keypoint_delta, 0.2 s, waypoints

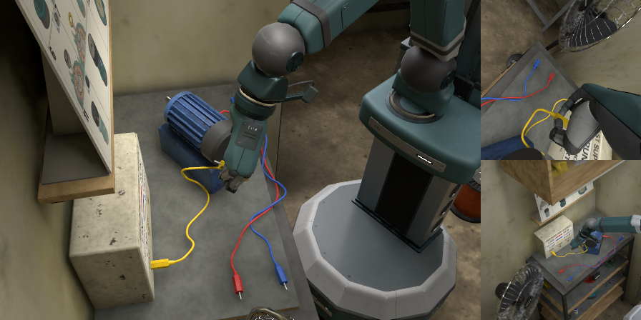R -20 631 546, -33 88 34, -17 29 -94, 2, tips 19 34 106, 18 57 108, 6 46 62. Base. Camera 781, 0 74 67, 100 0 0

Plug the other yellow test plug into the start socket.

R533517496481494495487493504t500512493i503488492m500500500 B500500500
